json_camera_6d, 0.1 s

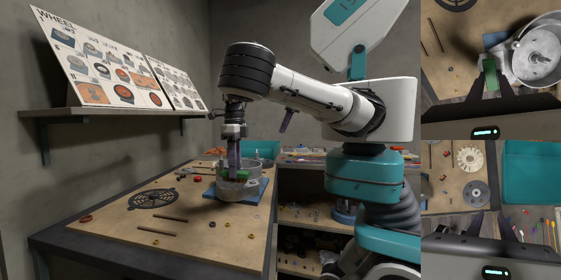R 418 -56 1147, -28 91 31, 54 -12 83, 40. L 83 111 670, 3 99 12, 41 -12 90, 35. Base. Camera 1153, -3 -99 -11
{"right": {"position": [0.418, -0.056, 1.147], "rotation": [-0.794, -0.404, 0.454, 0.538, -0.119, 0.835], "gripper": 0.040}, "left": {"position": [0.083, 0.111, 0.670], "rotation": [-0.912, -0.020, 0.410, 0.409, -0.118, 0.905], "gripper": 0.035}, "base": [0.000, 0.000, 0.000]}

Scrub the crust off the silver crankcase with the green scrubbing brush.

{"right": {"position": [0.417, -0.055, 1.147], "rotation": [-0.794, -0.404, 0.454, 0.538, -0.119, 0.835], "gripper": 0.040}, "left": {"position": [0.081, 0.115, 0.673], "rotation": [-0.912, -0.016, 0.409, 0.408, -0.120, 0.905], "gripper": 0.000}, "base": [0.000, 0.000, 0.000]}
